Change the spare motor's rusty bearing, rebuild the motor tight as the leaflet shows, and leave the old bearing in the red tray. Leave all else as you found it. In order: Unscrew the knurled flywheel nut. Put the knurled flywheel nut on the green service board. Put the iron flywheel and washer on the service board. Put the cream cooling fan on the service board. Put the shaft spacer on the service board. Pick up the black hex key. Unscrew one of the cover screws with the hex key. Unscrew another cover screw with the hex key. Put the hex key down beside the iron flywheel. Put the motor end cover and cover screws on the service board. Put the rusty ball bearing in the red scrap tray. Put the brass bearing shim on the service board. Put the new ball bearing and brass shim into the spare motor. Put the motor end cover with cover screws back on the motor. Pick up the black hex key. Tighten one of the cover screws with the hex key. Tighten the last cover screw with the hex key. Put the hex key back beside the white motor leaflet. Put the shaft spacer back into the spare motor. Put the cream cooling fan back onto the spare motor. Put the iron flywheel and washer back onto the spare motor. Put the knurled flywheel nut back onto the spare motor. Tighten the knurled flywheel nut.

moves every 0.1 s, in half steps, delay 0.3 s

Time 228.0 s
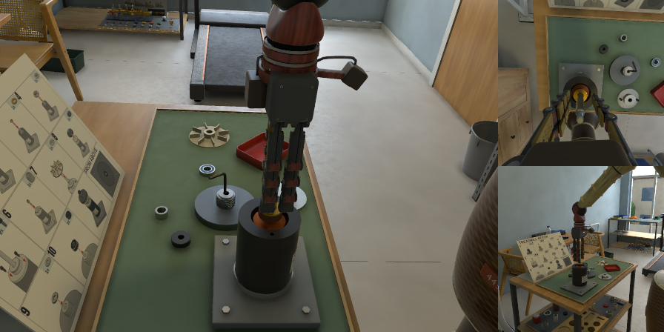C535 R513592370500600500487500599047e597460381

hold
R502496501500500500460
R502496501500500500460
R502496501500500500460
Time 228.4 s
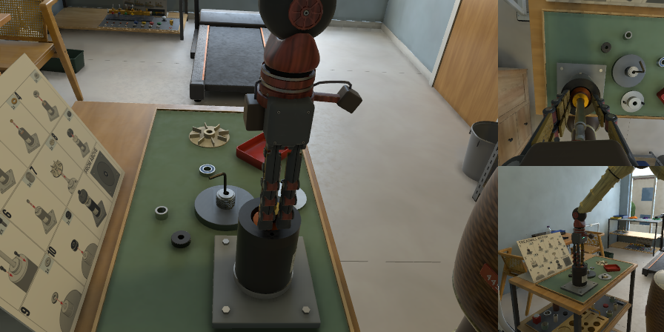C535 R513599370500600500487500599047e594463381

hold
R502498501500500500460
R502498501500500500465
hold
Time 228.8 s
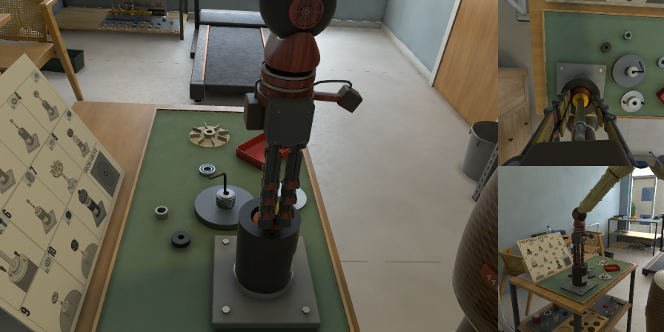C535 R513599370500600500487500599045e594463381

hold
hold
hold
hold
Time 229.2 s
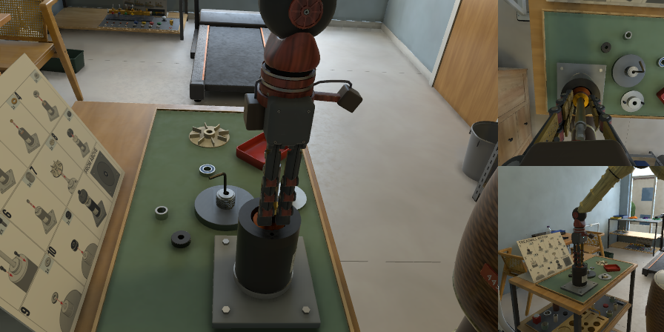C535 R513599370500600500487500599033e594463381

hold
R502470501
R502440501
R503414503
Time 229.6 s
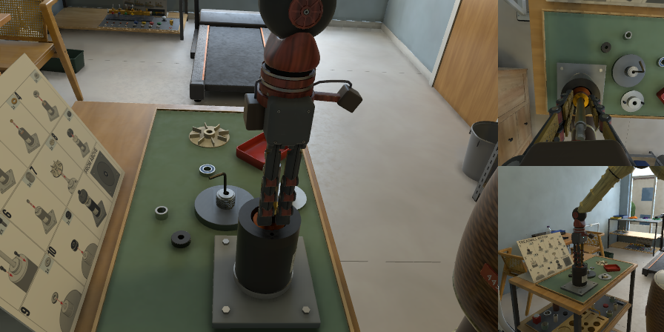C535 R513599370500600500487500599032e594463381

R503410503
R503406503
R502410504
R503422515500502500500
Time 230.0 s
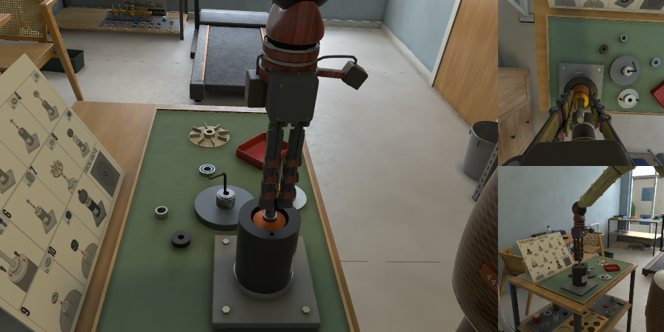C535 R513591370500600500487500599032e599458382

R505442529500506500500
R503476559498514499500
R502510587498520499500
R504540603500524500500
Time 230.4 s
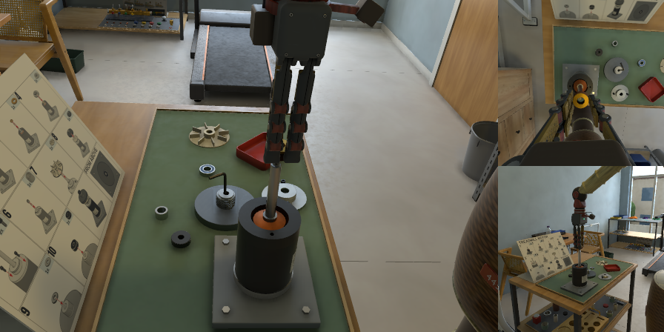C535 R514571371499600500487500599032e607453383

R506554607502528501500
R507564606503528500500
R507566603503528500500
R507568603502528501500
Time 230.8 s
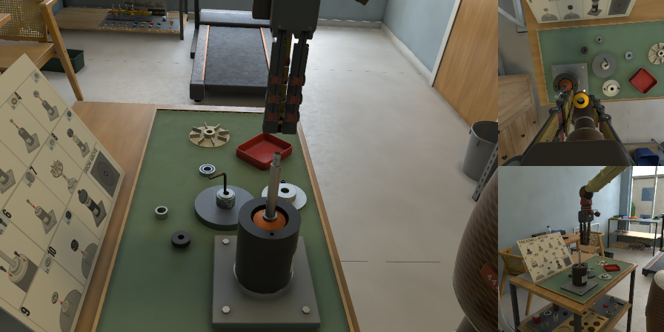C535 R514570384500600499498501600032e607453389

R507568603502528501500
R508568602502528501500
R506568600503528503500
R506568600503526503500
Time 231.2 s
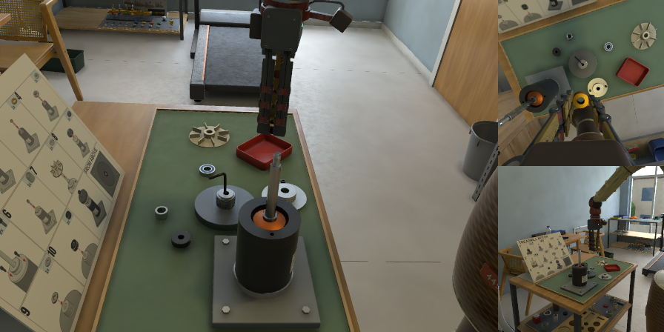C535 R514586409500600499521501598032e600458397

R506568600503526500500
R505568602503528500500
R505568602503528503500
R506564597503526503500
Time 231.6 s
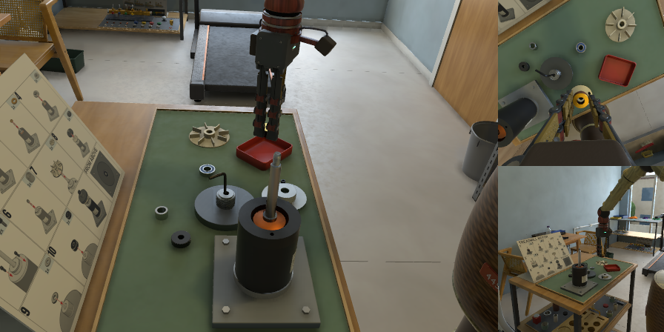C535 R515602431500600499541501591032e593465408

R508558589502524501500
R506542566502518501500
R503526541502512501500
R502508517
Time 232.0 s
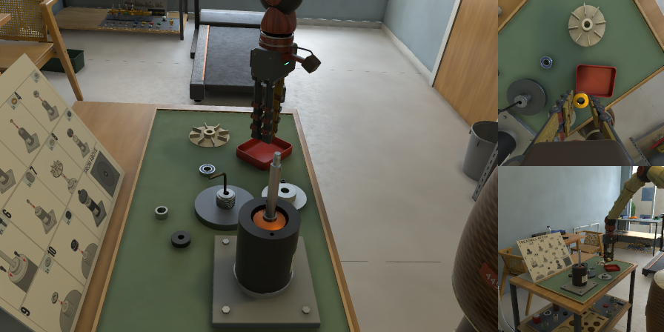C535 R516617453500600499558501581032e587476421

hold
R501496498
hold
hold
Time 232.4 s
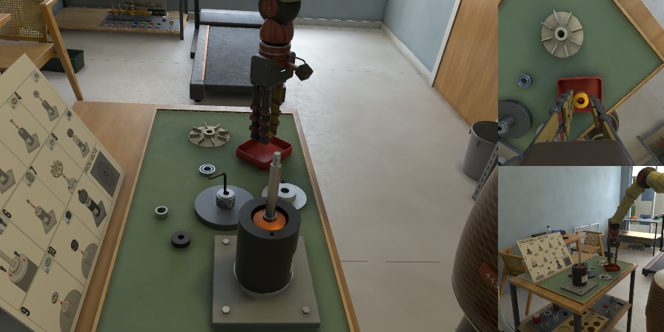C535 R517624463500600499566501575032e584482428

hold
hold
hold
hold
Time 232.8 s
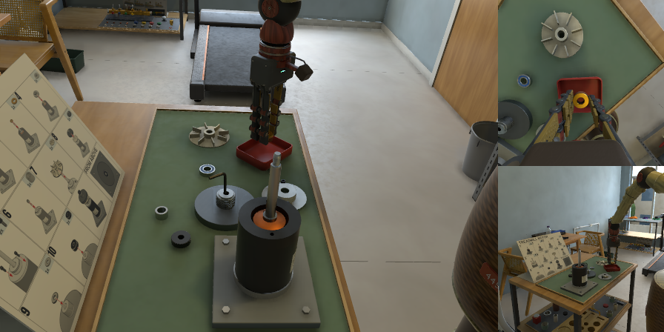C535 R516624463500600499566501575032e584482428

hold
R503496497
R502496494
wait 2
R503494500
R503498500
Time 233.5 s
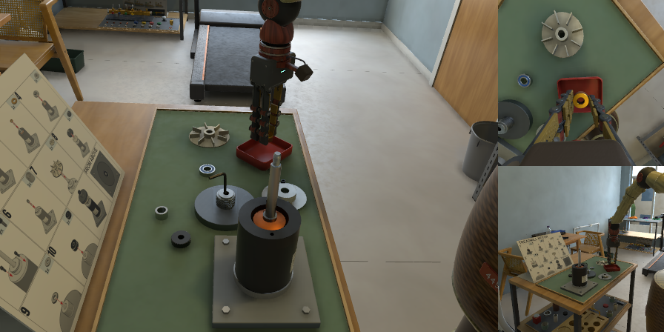C535 R516624463500600499566501575032e584482428

R500514497
R498532496
R501540496503500500500
R501534498
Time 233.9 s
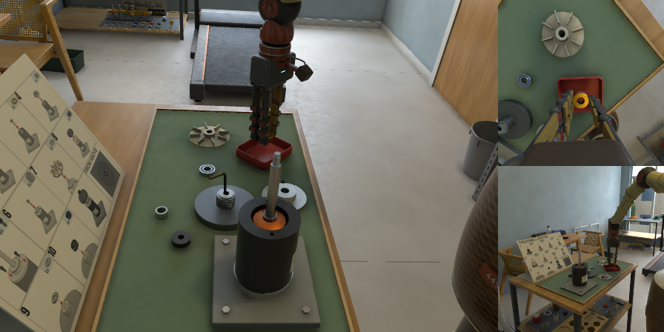C535 R516624463500600499566501575032e584482428

R503522497
R503512500
R503504500
hold
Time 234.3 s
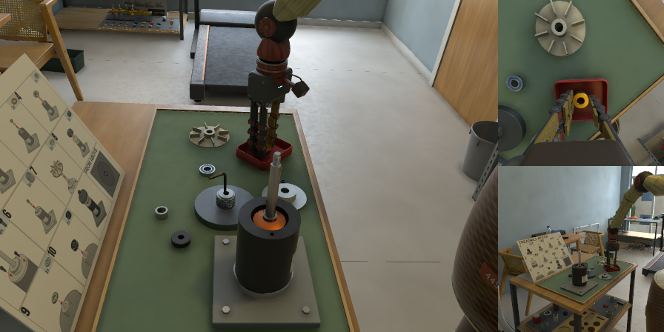C535 R516632462500600500566500575032e581486429

hold
R501498498
R501496498500500500514
hold
R504496498
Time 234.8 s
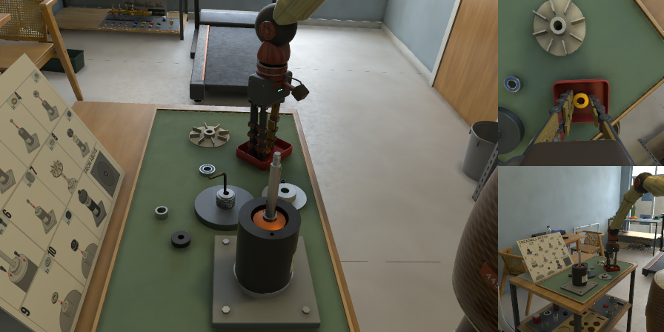C535 R516634462500600500566500575032e580488429

hold
hold
hold
hold
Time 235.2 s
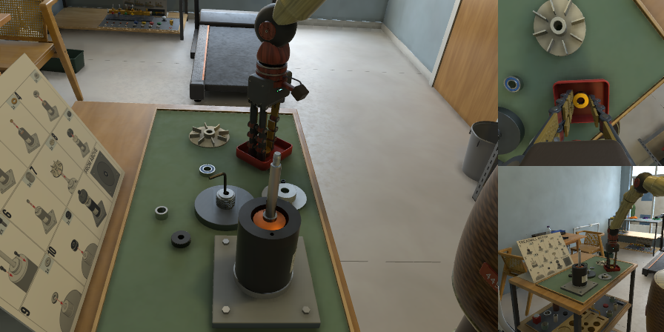C535 R516634462500600500566500575035e580488429

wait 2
R501500498
R501502498
R503502500
hold
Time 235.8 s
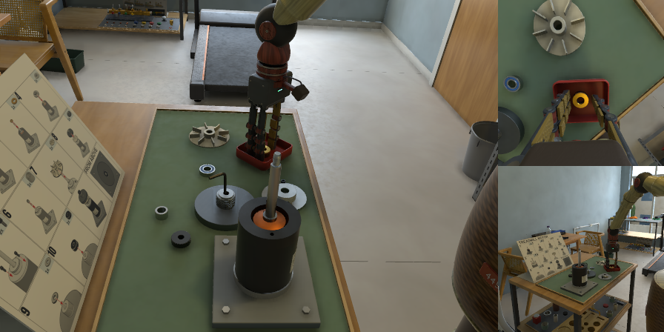C535 R516634462500600500566500575046e580488429

hold
R501494498
R501488498
R503482500
R504482498
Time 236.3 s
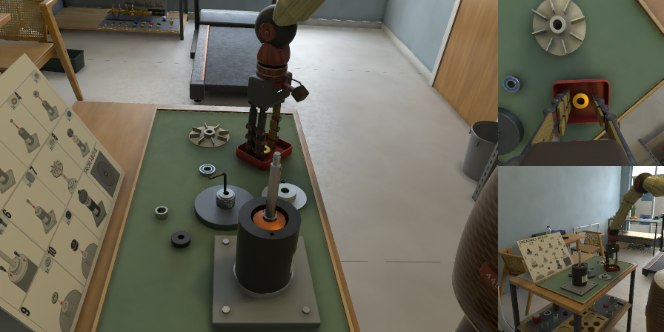C535 R516635462500600500566500575047e580488429

hold
hold
R501496498500500500482
hold
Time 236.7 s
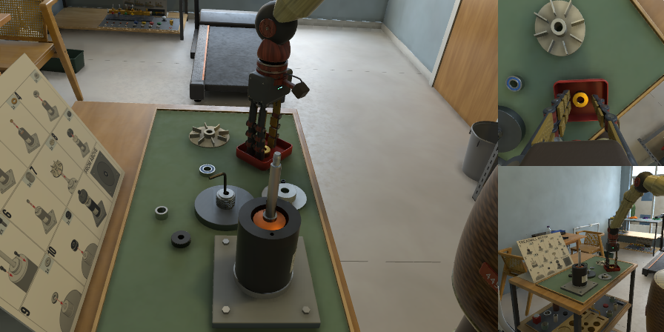C535 R516633462500600500566500575046e581487429

hold
hold
hold
hold
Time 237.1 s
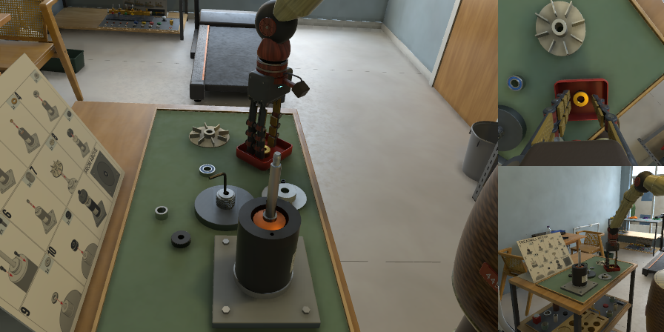C535 R516632462500600500566500575046e581486429

hold
hold
R500470497
R494446495500498500500
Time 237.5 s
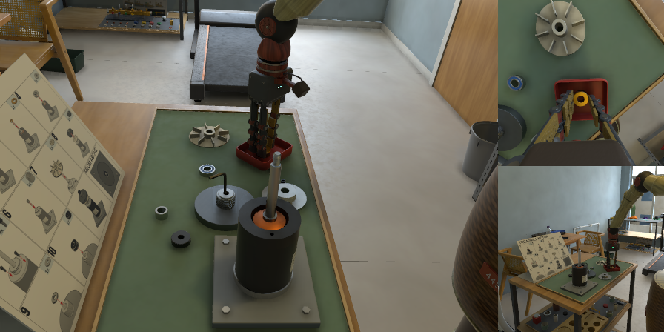C535 R516632462500600500566500575032e581486428

R471448485499490502500
R448472469500480500500
R418494455500472500500
R398506445500466500500
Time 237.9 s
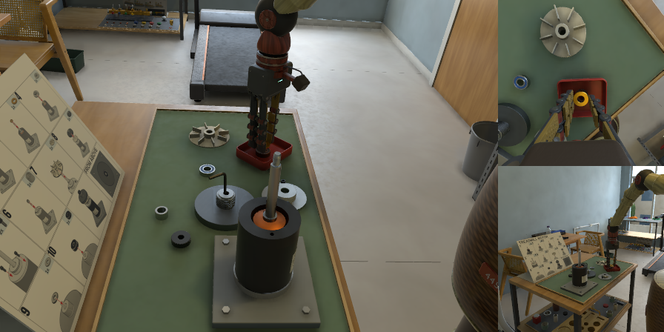C535 R515627462500600500565500576032e582483427

R394512443500464500500
R400510445500464503500
R424504457500472503500
R451500471500482503500
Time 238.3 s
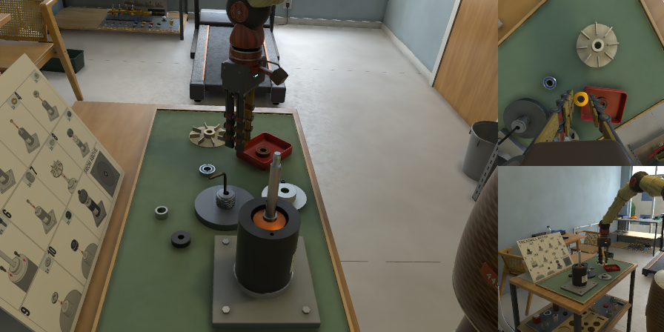C535 R499625453501600500550500587032e574488423

R477498487
hold
R503494500499498502500
hold
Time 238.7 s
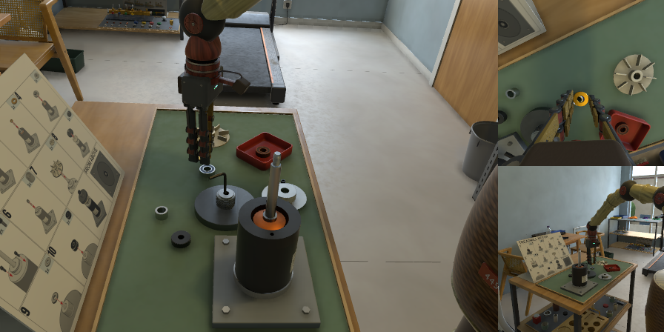C535 R482627444501600501531499595032e565498418

hold
hold
hold
hold
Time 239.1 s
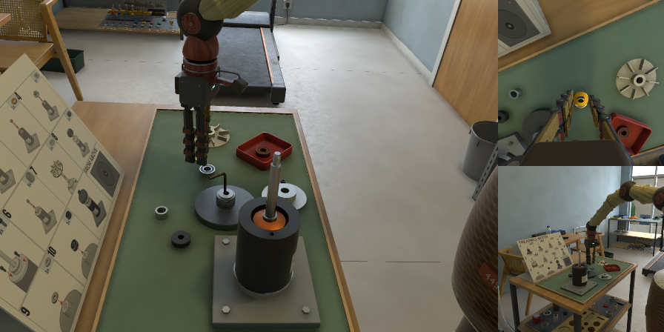C535 R481627444500600500529500596032e565498418

R515504494
R529512490
R526518490
R516518493
R507518498
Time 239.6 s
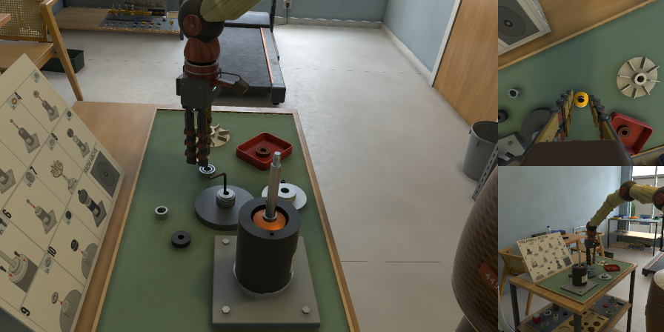C535 R482628443500600500529500596032e565498418

R503512500
R503504500
hold
hold
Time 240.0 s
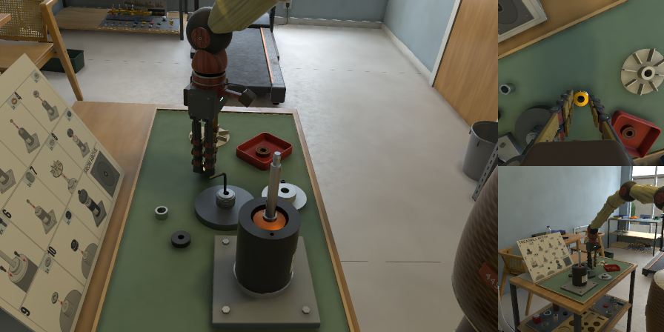C535 R485633442500600500529500596032e565498418

R503500497
R501504498
R503496500
hold
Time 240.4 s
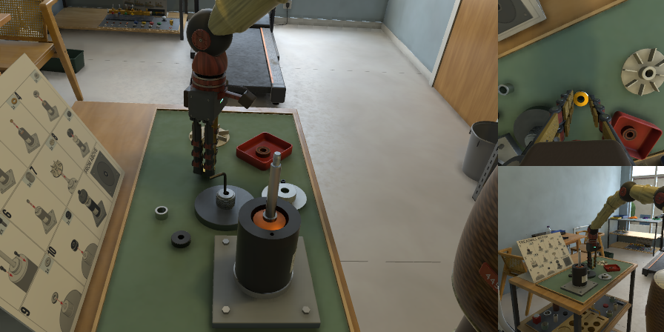C535 R485633442500600500529500596032e565499418

hold
hold
hold
hold
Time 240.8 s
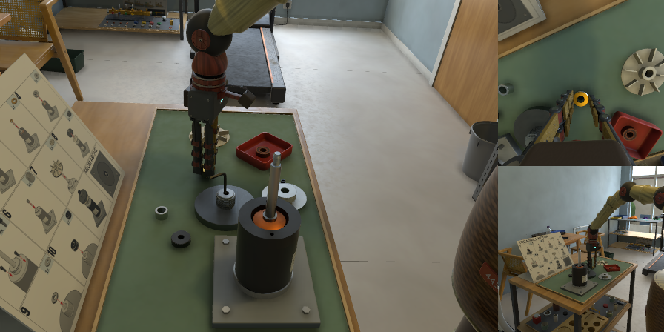C535 R485633442500600500529500596032e565499418

R501496498
R501496498500502500515
hold
hold
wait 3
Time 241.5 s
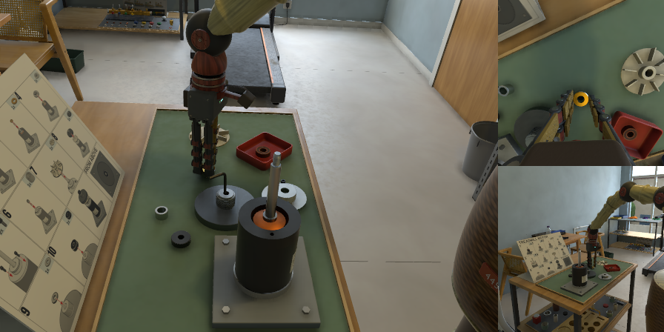C535 R485633442500600500530500595032e565499418

hold
hold
R504498498
R503504497
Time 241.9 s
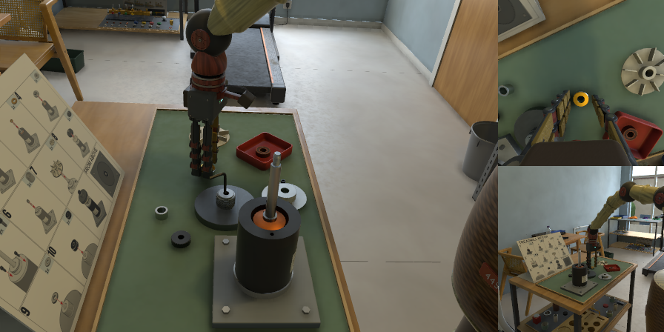C535 R485633442500600500530500595047e565499418

R501510498
hold
R501500498
hold
R504496498502500501460
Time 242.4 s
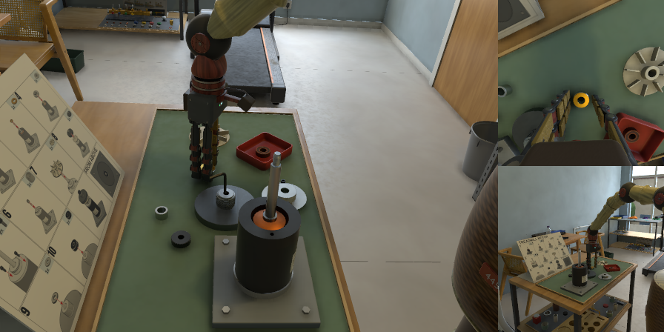C535 R485635442500600500530500595047e565500418

R503496500502498501460
R501496498500498500460
hold
R503496500500502500460
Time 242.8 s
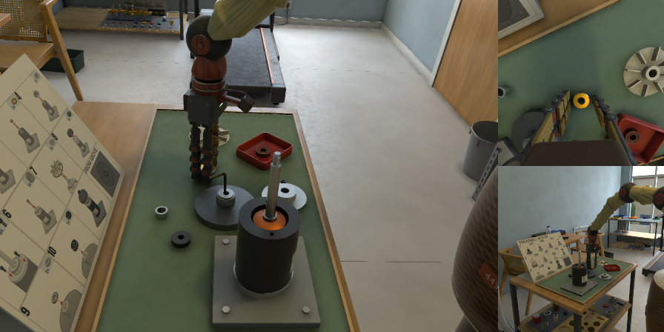C535 R485635442500600500530500595047e564500418

R503496500500502500465
hold
hold
hold
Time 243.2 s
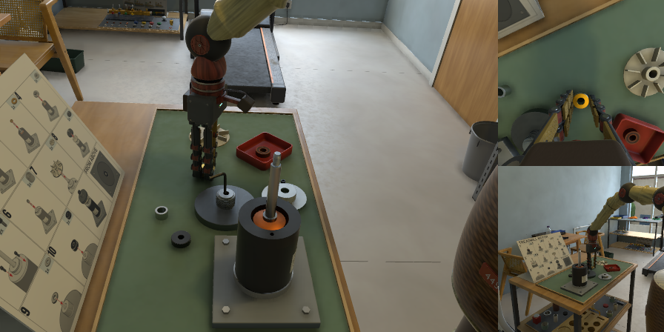C535 R485635442500600500530500595033e564500418

hold
hold
hold
R505464494500498500500
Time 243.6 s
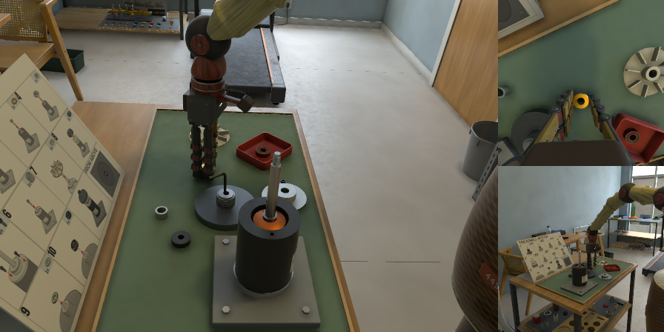C535 R485635442500600500530500595032e564500418

R507430488500496500500
R509396476500492503500
R519386461500488500500
R523382446500484500500
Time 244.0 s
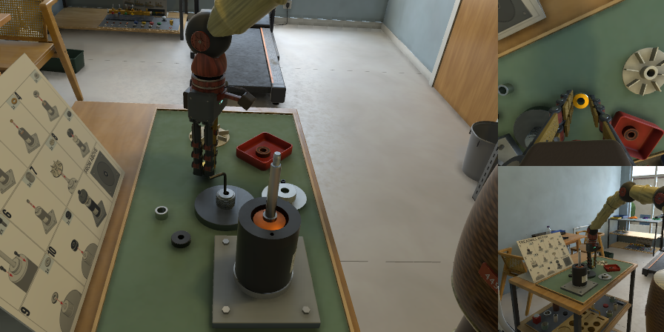C535 R485631442500600500529500596032e565499417

R528392430500484497500
R532406416500484497500
R537416406500484497500
R539422401498484499500
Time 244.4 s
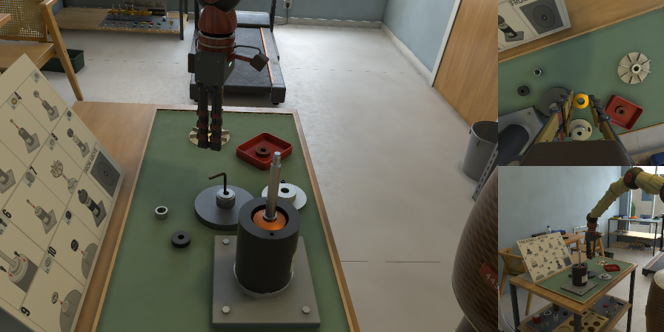C535 R489608433498600500520500598032e574483411

R540424399498484499500
R542424397498484499500
R542424397498486499500
R540424399498486499500
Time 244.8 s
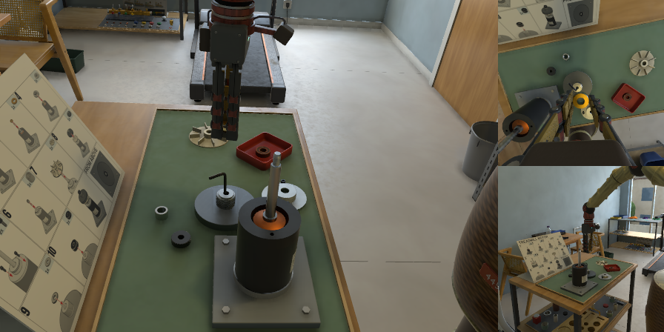C535 R496591413499600501509499600032e585468401

R542428397500484497500
R541442395500484497500
R541458395498486499500
R534476414497488497500
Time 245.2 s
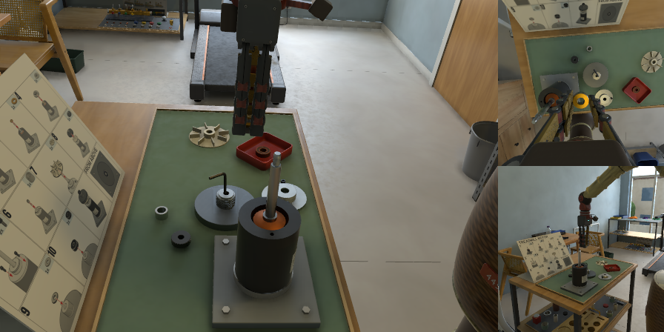C535 R504578394498600501499499600032e597458391

R525488438498492499500
R514496467498496499500
hold
hold
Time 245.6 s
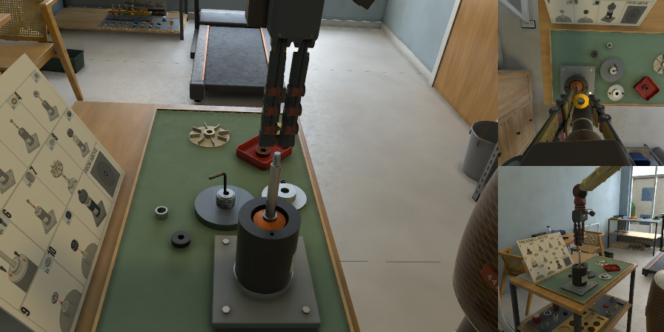C535 R512569374499600501489499599032e606453384

hold
hold
hold
hold
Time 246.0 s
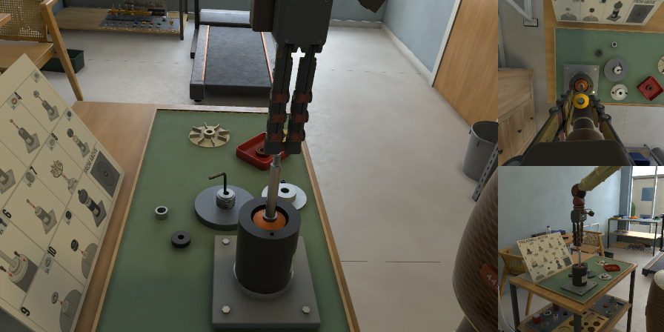C535 R513569369500600500487500599032e607452382

hold
R503498503
R502498504
hold
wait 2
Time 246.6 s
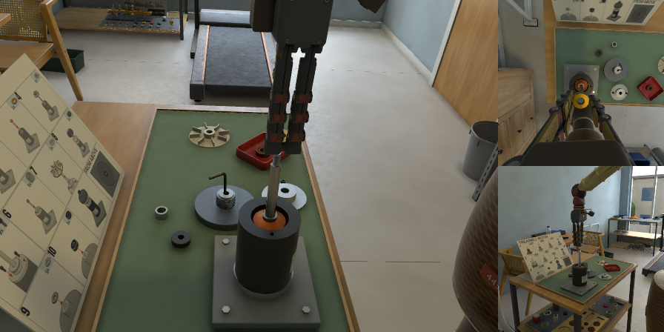C535 R513569369500600500487500599032e607452382

R503510503
R503524505
R502532504498498499500
R502528501
R502530501
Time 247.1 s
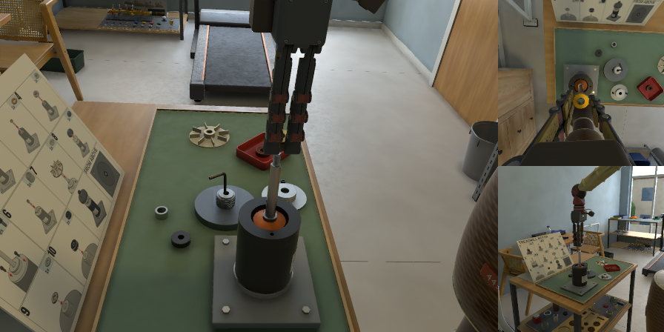C535 R513569370499600500487500599032e607453382

R503534503
R502542501
R502554501
R502556501
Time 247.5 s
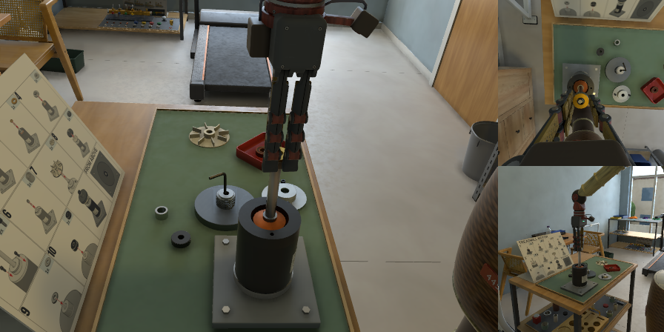C535 R513576370500600500486500599032e604455382

R503556503
R502550501
R502544501
R503532503
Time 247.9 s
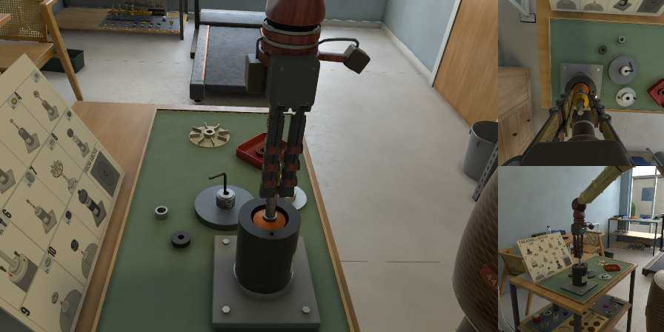C535 R513587370500600500486500599032e599459382

R502518501
R502506501
hold
hold
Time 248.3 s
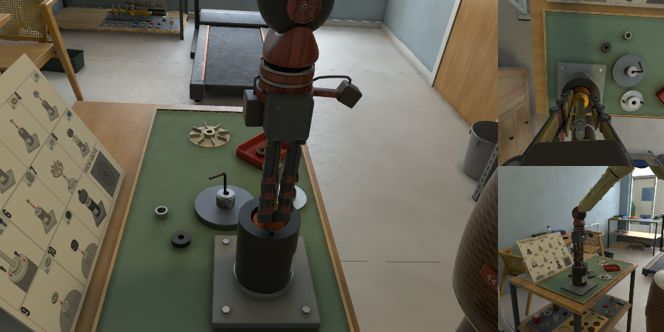C535 R513598370500600500486500599032e594463381

R502500501500500500514
hold
hold
hold
hold
